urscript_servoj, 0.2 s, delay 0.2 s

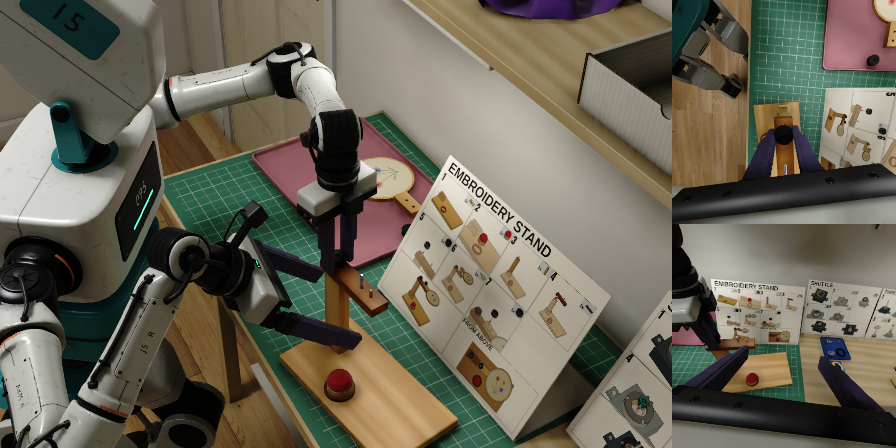R joints 84 63 -43 125 86 -82 -150, 482 -196 345, 66 38 -64, 50 -86 0, 128. L joints 103 15 -82 84 -78 103 -150, 459 34 220, 0 0 -100, 66 76 0, 31. Torso joints 312. Base. Camera 621 -1086 1275, -11 75 -65, 99 14 0
servoj([1.4621, 1.1069, -0.7570, 2.1751, 1.4965, -1.4331, -2.6163]) # right
rq_move(0) # right
servoj([1.8056, 0.2640, -1.4336, 1.4614, -1.3579, 1.7917, -2.6193]) # left
rq_move(194) # left
set_torso([0.312])
set_base([0.000, 0.000, 0.0000])

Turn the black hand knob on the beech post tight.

servoj([1.8041, 0.2637, -1.4315, 1.4619, -1.3598, 1.7930, -2.6492]) # left
rq_move(172) # left
set_base([0.000, 0.000, 0.0003])
